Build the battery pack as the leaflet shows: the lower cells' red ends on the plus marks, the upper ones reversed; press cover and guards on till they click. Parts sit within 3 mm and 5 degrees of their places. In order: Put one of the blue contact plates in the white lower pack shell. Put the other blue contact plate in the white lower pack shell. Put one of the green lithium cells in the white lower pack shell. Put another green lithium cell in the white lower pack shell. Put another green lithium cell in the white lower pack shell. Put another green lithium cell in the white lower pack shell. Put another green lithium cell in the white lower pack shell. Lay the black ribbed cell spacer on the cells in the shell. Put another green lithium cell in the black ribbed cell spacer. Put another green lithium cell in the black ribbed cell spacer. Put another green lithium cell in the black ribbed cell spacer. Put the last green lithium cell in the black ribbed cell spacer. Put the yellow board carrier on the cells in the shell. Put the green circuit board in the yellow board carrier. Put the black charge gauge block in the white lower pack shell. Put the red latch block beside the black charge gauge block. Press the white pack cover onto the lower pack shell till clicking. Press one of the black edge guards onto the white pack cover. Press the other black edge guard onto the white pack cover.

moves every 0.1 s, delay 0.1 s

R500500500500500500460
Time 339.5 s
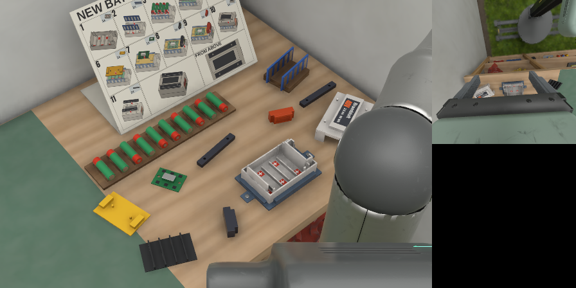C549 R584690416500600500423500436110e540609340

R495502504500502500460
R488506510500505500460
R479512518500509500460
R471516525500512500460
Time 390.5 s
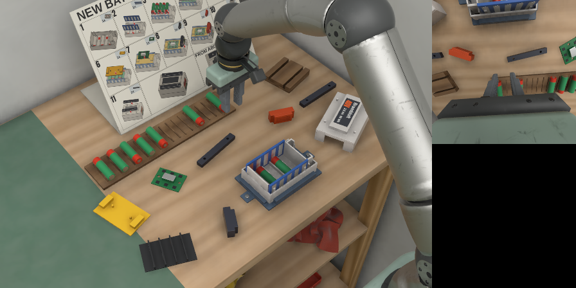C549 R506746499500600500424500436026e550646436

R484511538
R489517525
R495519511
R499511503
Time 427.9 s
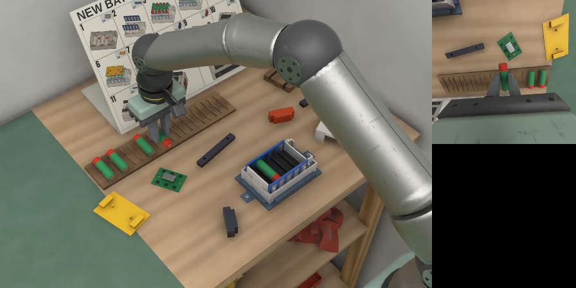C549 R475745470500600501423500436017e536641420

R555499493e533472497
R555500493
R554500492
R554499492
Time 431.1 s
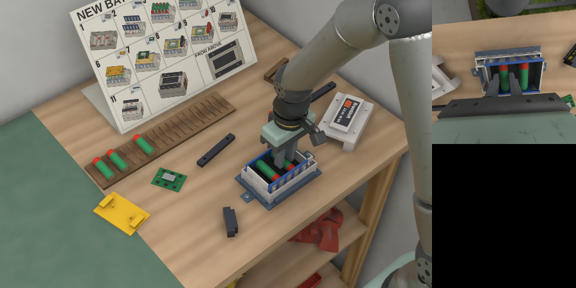C549 R536756461500600500423500436021e565623418

R500489501
R497478501
R484474503
R468476507500500500505
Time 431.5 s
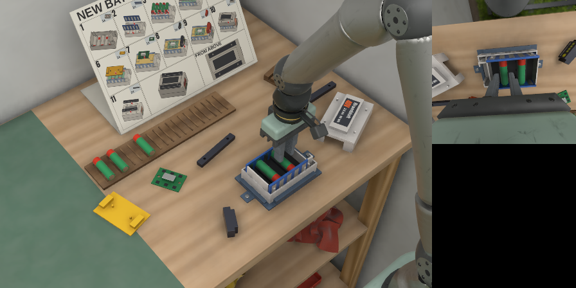C549 R533748462500600500423500436021e567620414

R456486510
R449495511
R446500512
R446500512
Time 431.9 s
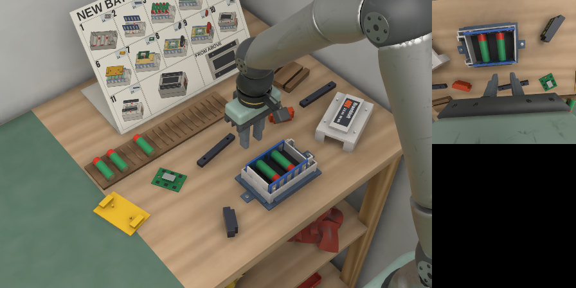C549 R512744467500600500423500436026e557625416

R447501512
R447501512500499501500
R447500512
R446500512
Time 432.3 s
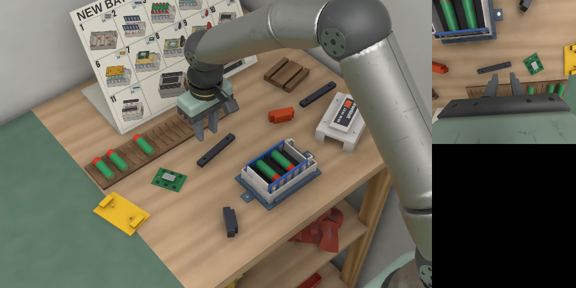C549 R488744472500600500424500436026e544636421

R446501512
R448502512
R451508511500500500500
R458517509
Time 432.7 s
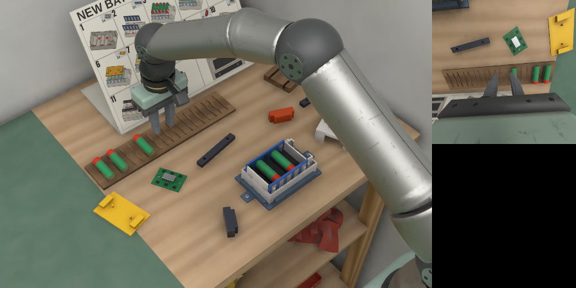C549 R465745477500600499424500435026e530652425

R474523506
R490523503
R498514501
hold
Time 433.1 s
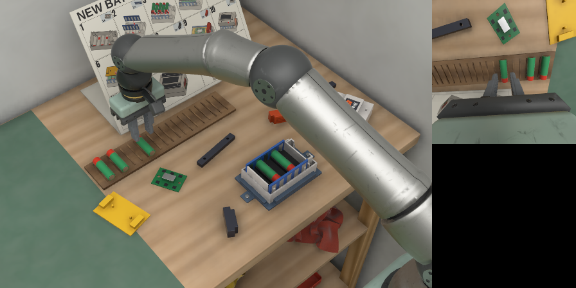C549 R458754478500600499424500435026e525663427

hold
hold
hold
hold
R500508501
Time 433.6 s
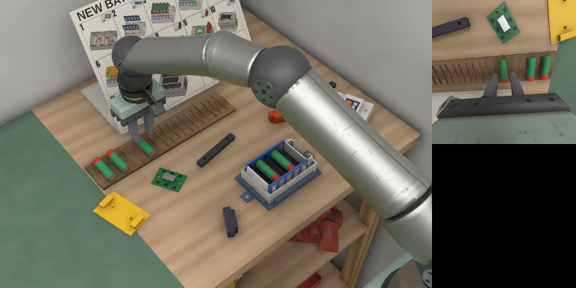C549 R458754478500600500424500435026e525662427

R500516501
R500519501
R500516500
R500510500
